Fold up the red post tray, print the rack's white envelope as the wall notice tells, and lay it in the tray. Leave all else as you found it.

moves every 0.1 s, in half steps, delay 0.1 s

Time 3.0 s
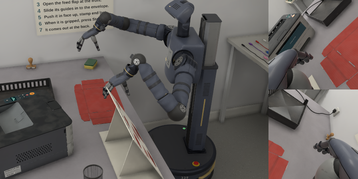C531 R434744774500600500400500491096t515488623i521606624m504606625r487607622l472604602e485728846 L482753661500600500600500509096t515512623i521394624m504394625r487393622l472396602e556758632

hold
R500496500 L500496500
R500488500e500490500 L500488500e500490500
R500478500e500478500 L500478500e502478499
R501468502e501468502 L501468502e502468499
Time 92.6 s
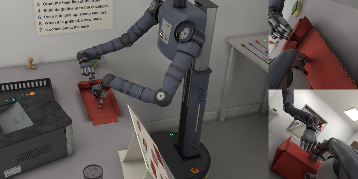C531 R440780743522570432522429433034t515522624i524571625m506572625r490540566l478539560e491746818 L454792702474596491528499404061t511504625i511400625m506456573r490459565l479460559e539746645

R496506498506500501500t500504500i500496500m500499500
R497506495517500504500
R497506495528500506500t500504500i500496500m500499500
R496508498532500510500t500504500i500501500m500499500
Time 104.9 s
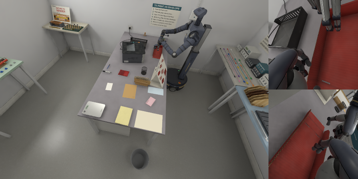C552 R625773736480598509476504403089t515495624i524598625m507599625r491541566l479539560e702736799 L606776694504599485559486421029t516484609i516423608m506456574r490460565l479461559e663743619

R496532482503502506500 L467504464498446487500t500501499i500499500m500500501r500500501l500500501
R499536490 L467504464496448486500t500501499i500499500
R500538496499500502500 L469504465496450486500
R500536500 L471504469497454489500
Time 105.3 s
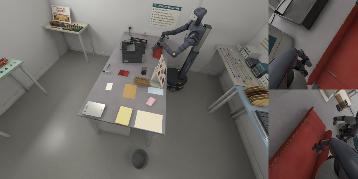C552 R625780732477597511475505403089t515495624i524598625m507599625r491541566l479539560e703739796 L599777686520597487584477451029t516483607i516423608m506456574r490460566l479461560e661743622

R500532500 L474504472496460491500
R500526500 L480502478497468494500
R500518500 L486502483498476495500
L492502489499488497500
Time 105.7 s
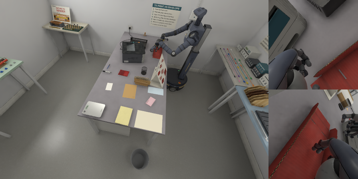C552 R624786732476597511475505403089t515495624i524598625m507599625r491541566l479539560e704741795 L595778681528596492592471475029t516484607i516423608m506456575r490460566l479461560e660742624

hold
hold
R500500500
R500502500
R498512499 L496498503
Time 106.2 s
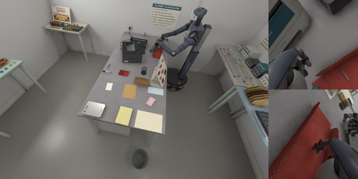C552 R624788732476597511475505403089t515495624i524598625m507599625r491541566l479539560e704741795 L594778680530595493593469480029t516484607i516423608m506456575r490460566l479461560e660742624

R497522496502500501500 L493502501500502500500
R499524497 L497528501
R500522500 L505554498
R499524502 L515554492
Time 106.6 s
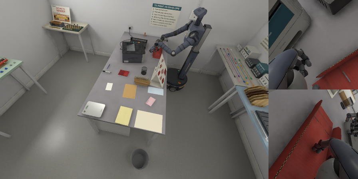C552 R624791732475596511475504403088t515495624i524598625m507599625r491541566l479539560e705742794 L593782680530595493593469479029t516484607i516423608m506456575r490460566l479461560e661743625

R499532502 L525542486
R499536502 L540524485
R498538504 L551508489
R498538504i501502500 L555498503
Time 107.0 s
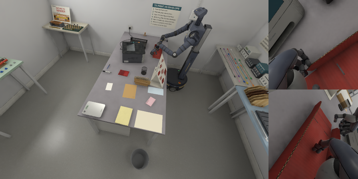C552 R624791731474596507476501403088t515495624i523597625m507599625r491541566l479539560e705742794 L601789677529595493593470479029t516484607i516423608m506456575r490460566l479461560e668747620

L555496516
Ri502503500 L547498534
Ri502504500 L536502547
L523504551
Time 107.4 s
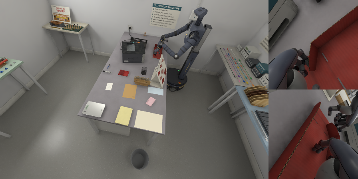C552 R624791731474596506476499403088t515495624i523596625m507599625r491541566l479539560e706742794 L612787681529595493593470479029t516484607i516422608m506456575r490460566l479461560e672750619

Ri502505500 L511504551
L500504546
L493504539
Ri502505499 L490504527
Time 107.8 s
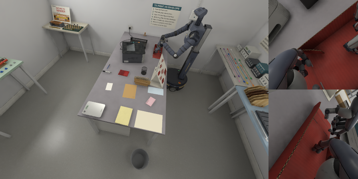C552 R624791732474596506476499403088t515495624i523597626m507599625r491541566l479539560e706742794 L617787693529595493593470479029t516484607i516423608m506456575r490460566l479461560e671752629

L491504513
Ri503503499
L494504494
L497500471
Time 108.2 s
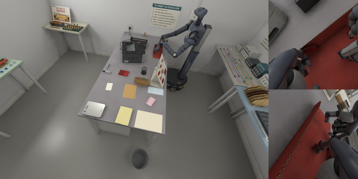C552 R624792732474596506476499403089t515495624i523600625m507599625r491541566l479539560e706742794 L616787696529595493593470479029t516484607i516423608m506456575r490460566l479461560e671751630

L497496446
Ri504498501 L488486437
Ri504497501 L476474439
Ri504496501 L474456456
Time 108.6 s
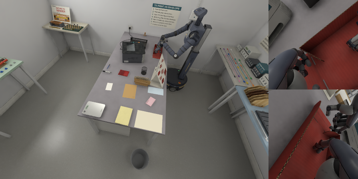C552 R623792732473596506475499403091t515495624i523602625m507599625r491541566l479539560e706743794 L615785685529595493593470479029t516484607i516423608m506456575r490460566l479461560e672750620

Ri504496501 L482446474500502500500
Ri504495501 L506466485504510509500e503492465
L527494487508518518500
Ri504494501 L537508486511522522500
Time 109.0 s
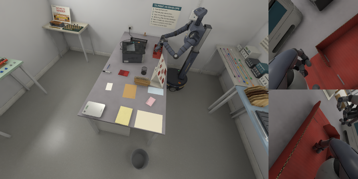C552 R623792732474596506475499403090t515495624i523602625m507599625r491541566l479539560e706743794 L614776679526596494593473475029t516484607i516423608m506456575r490460566l479461560e671748616

Ri504493501 L536508488513524523500
Ri504493502 L537506490513524523500
Ri504493502 L538508489513524523500
Ri504492502 L538508489512522525500
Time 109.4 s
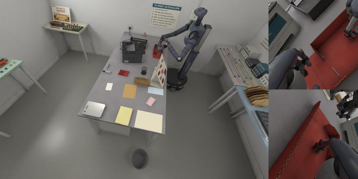C552 R623792731473596506475499403090t515495624i524601625m507599625r491541566l479539560e706743794 L623777677505600500589496455029t516484607i516423608m506456575r490460566l479461560e686749599

L536508488512522525500
Ri504491502 L536508488513524523500
L533512488514522521500
L517534493509512514500
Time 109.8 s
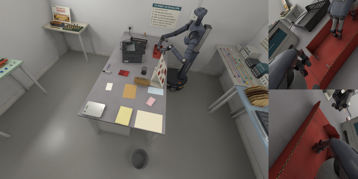C552 R623792731473596506475499403090t515495624i524601625m507599625r491541566l479539560e706743794 L631778675487599510579516441029t516484607i516423608m506456575r490460566l479461560e699745586

Ri503490502 L496558498503504504500
L478558502
L470544502
Ri503490502 L477524501
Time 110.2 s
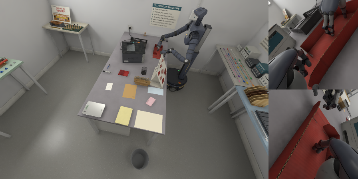C552 R623792731473596506475499403089t515495624i524600625m507599625r491541566l479539560e706743794 L631787674483598513576521439029t516484607i516423608m506456575r490460566l479461560e702746586

Ri503489502 L491510500
hold
L496502500
Ri503489502 L492502502500502500500
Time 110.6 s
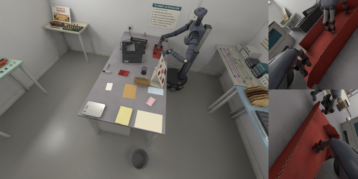C552 R623792731473596506475499403089t515495624i524600625m507599625r491541566l479539560e706743794 L629790674483598513576521439029t516484607i516423608m506456575r490460566l479461560e701747587

Ri503488502 L472500510504512505500
L453498520507524508500
L448494533510528507500
L455490546511528508500
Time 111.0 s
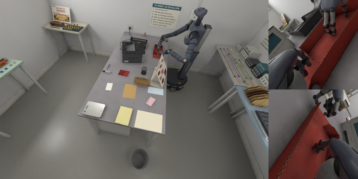C552 R623792731473596506475499403089t515495624i524599625m507599625r491541566l479539560e705743794 L623789677481596518567526431029t516484607i516423608m506456575r490460566l479461560e691743587

Ri503488502 L468492555510524507500
L483496561507516504500
L496500562504508502500
L508502557
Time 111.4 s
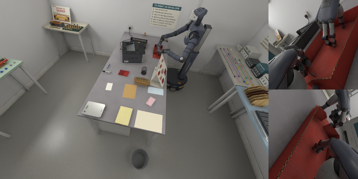C552 R623792731473596506475499403089t515495624i524599625m507599625r491541566l479539560e705743794 L617787690480594527554534423029t516484607i516423608m506456575r490460566l479461560e682744593

L518502551t501499500
Ri504487502 L525502543
L520504527
L511504513
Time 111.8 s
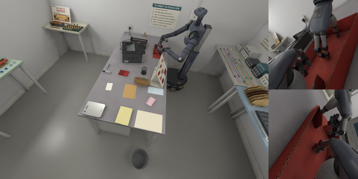C552 R623792731473596506475499403089t515495624i524599625m507599625r491541566l479539560e705743794 L622787700480594527554534423028t516483607i516423608m506456575r490460566l479461560e685749600

hold
L493502496t501501500
L472500471
L456496447
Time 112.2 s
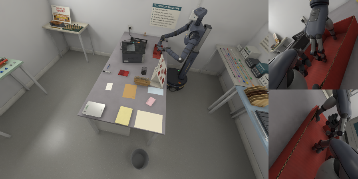C552 R623792731473596506475499403089t515495624i524599625m507599625r491541566l479539560e705743794 L623787701480594527554534423028t516483607i516423608m506456575r490460566l479461560e685750600

Ri503486503 L464484435501500498500
L485472435t499500500
R507536508 L496456452
L497448471498502499500
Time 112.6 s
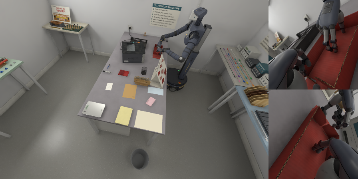C552 R623791731473596506475499403089t515495624i524598626m507599625r491541566l479539560e705743794 L617782686480594528554534423029t516484607i516423608m506456575r490460566l479461560e682739587

Ri503487501 L493464480496514498500
L488488480492526498500
L483500477490530497500
L483500477490532497500
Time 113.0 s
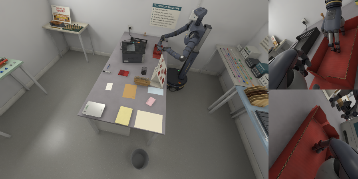C552 R623792731473596506475499403089t515495624i524599625m507599625r491541566l479539560e706743794 L617775682483595527546531417029t516484607i516423608m506456575r490460566l479461560e677730582

Ri502487502 L485500478490532497500
L486500479490532497500
L488500480490532497500
L487498482490532497500
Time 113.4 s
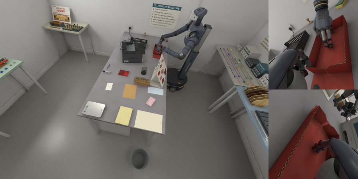C552 R623792731473596506475499403089t515495624i524599625m507599625r491541566l479539560e706743794 L614775676490597522525524406029t516484607i516423608m506456575r490460566l479461560e671723581

L485498481490532497500
L484500480492530498500
L486500479492530498500
Ri503486502 L486502479490532497500
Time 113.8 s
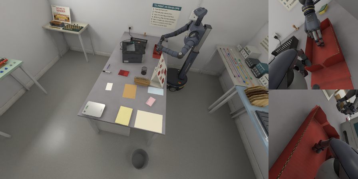C552 R623792731473596506475499403089t515495624i523599625m507599625r491541566l479539560e706743794 L612774671497599517499517401029t516484607i516423608m506456575r490460566l479461560e665722585

L485516481490530497500
L488536484490526497500
L491554491495516497500
L495564497
